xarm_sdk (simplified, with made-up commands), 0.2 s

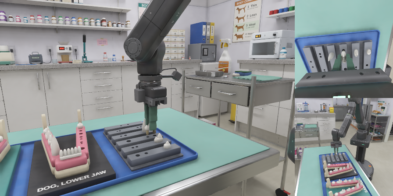R 517 -178 66, 0 0 -100, -60 80 0, 15. Base. Camera 422 377 269, 18 -96 -21, -98 -18 -2
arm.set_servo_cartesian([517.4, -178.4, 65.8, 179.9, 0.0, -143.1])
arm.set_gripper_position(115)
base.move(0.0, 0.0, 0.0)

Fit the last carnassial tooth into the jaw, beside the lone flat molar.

arm.set_servo_cartesian([533.5, -173.0, 86.7, 179.9, 0.0, -151.1])
arm.set_gripper_position(0)
base.move(-0.1, -0.2, 0.0)
